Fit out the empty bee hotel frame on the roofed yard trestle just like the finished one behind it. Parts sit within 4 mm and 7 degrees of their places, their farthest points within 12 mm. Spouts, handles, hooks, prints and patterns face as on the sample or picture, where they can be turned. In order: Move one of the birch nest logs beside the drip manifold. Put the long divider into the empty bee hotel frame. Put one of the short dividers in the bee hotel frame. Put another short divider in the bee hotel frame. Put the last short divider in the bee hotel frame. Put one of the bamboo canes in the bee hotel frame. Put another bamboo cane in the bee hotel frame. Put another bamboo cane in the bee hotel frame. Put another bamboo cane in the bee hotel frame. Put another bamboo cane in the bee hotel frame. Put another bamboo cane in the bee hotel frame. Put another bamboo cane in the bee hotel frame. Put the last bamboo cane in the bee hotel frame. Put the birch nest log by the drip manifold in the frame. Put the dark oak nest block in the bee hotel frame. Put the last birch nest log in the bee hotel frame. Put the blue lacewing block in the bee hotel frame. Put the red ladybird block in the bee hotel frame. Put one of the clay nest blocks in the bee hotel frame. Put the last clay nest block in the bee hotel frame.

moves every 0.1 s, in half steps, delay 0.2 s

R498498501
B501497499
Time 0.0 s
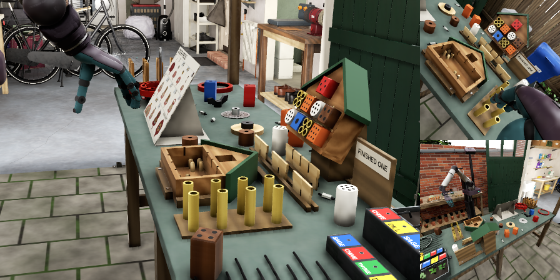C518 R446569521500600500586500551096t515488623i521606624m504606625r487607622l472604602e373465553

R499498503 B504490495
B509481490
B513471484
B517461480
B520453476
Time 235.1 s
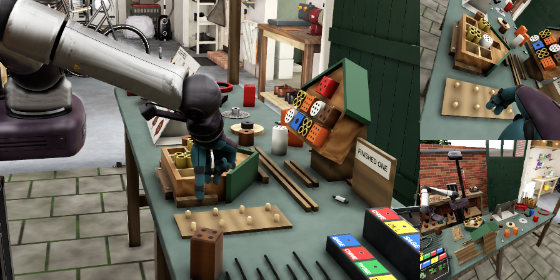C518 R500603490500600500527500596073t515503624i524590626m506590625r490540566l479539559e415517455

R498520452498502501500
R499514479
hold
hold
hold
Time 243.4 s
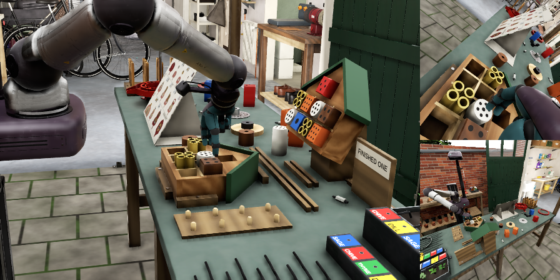C518 R503605568501600500482501598071t515504624i524589625m506590625r490540561l478540554e464515479

R529424624500554500500r500500502l501500504
R531422631502558499500r500500502l500500502
R539428635502560499500r500500502
R547438634502562499500r500500502
R558456628502562499500e486436670
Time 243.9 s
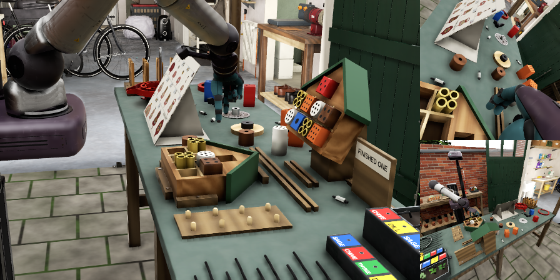C518 R510590593500600499519501598072t515503624i524590625m506590625r490540564l479539559e465496499

R565474619501562497500e486458672
R577496611501562497500
R588516605499562498500
R598536599499560498500
R605554593499560498500
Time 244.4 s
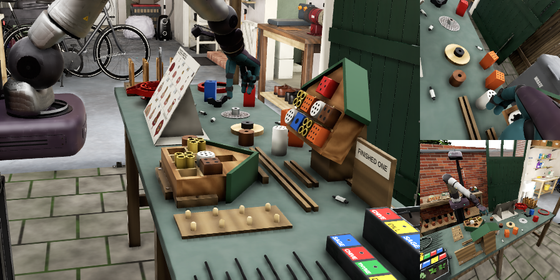C518 R524583621500600500562500579072t515503624i524590625m506590625r490540566l479539559e463483536

R608566583499558498500
R608572577499556498500
R598572567499552498500
R581570554499546498500
R556560538499536498500
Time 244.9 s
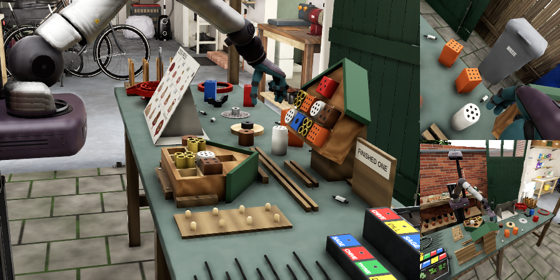C518 R547595641499600500590501544072t515503624i524590625m506590625r490540566l479539559e466497572

R532548518499524498500
R515532505499514498500
hold
hold
hold
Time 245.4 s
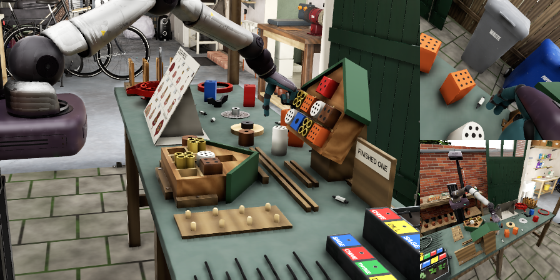C518 R557606649500600500597500524072t515503624i524590625m506590625r490540566l479539559e468516587

hold
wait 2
R498498494
R499500492
hold
R500498494
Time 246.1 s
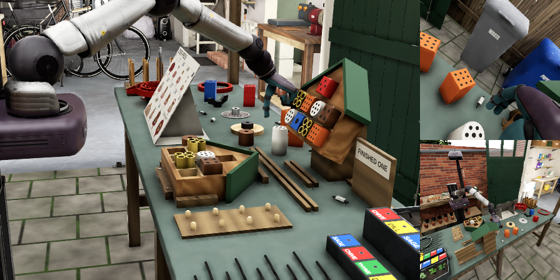C518 R557606648500600500597500524072t515503624i524590625m506590625r490540566l479539559e468517588

hold
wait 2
R498510501t500505500i500495500m500495500
R501524502
R501546502t500505500i500495500m500495500
R501558502t500505500i500495500m500495500
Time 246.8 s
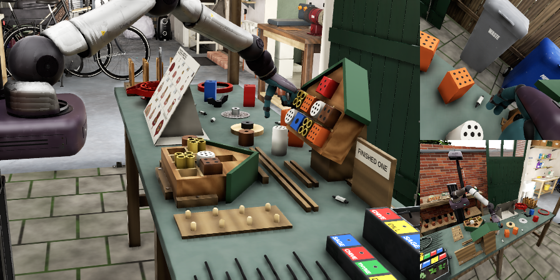C518 R557607648500600500597500524071t515504624i524589625m506589625r490540566l479539559e468517588

R498558501t500505500i500495500m500495500
R498544501t500505500i500495500m500495500
R497524499t500504500i500495500m500495500
Rt500504500i500495500m500495500
Rt500504500i500495500m500495500
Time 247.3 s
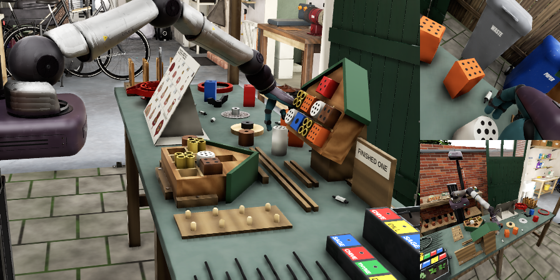C518 R558618649500600500597500524054t515512624i524580625m506581625r490540566l479539559e470525590

R499498496t500504500i500495500m500495500
Rt500504500i500495500m500495500
Rt500503500i500498500m500499500
Rt501512498i499496499m500496498r500500498l500501498
Rt501520496i499492498m500492497r500500497l501500497
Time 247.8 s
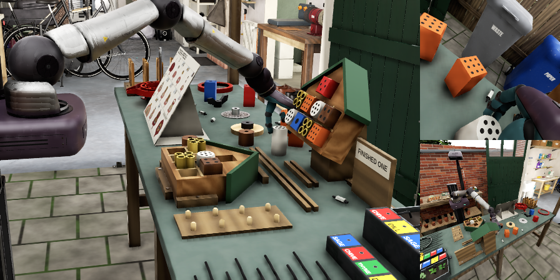C518 R558619649500600500597500524044t515515624i524574626m506574626r490540566l479539559e470526590

Rt502522496i499490498m500490497l501500497
R497496499t501522496i499488498m500489497r500500497l501501497
Rr500500497l501500497
Rl500500498
Rt502522495m500489497r500500497l500500498
